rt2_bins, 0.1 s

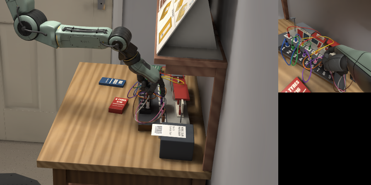R 636 -133 83, -10 15 -98, 99 -9 -11, 0, tips 41 93 113, 37 133 145, 7 48 77, -14 45 71. Camera 402 -1720 866, 12 89 -44, 99 -11 5

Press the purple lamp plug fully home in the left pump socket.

0 128 128 128 128 128 128 255 128 128 128 128 127 128 128 128 128 128 128 128
